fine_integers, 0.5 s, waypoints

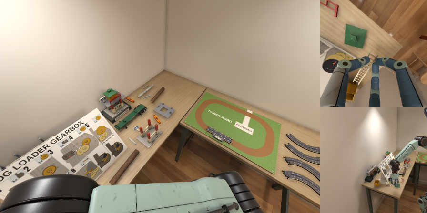R 152 595 92, 0 0 -100, -52 86 0, 10, tips 0 -19 146, 12 7 143, -1 6 144. Base. Camera 42 174 719, 59 -31 -74, -46 -89 0
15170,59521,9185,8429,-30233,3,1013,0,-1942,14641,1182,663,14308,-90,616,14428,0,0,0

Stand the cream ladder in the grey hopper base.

16115,47119,17280,4634,-28355,-778,0,0,-1034,14289,752,414,14094,589,-286,13823,6,1,0
